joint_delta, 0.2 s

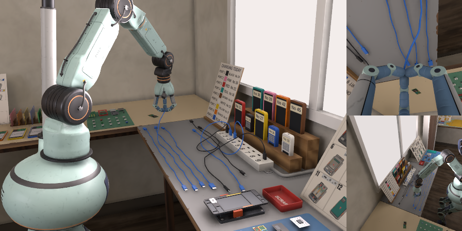R joints -32 25 102 4 39 -100, 417 304 111, 5 16 -99, -63 77 10, 1, tips 0 -7 133, 7 6 133, -8 4 130. Torso joints 277. Base. Camera -63 -1049 515, 34 89 -29, 93 -37 -4

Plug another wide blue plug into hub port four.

R541488467475554570499t500505496i493493494m502499499 B500500500
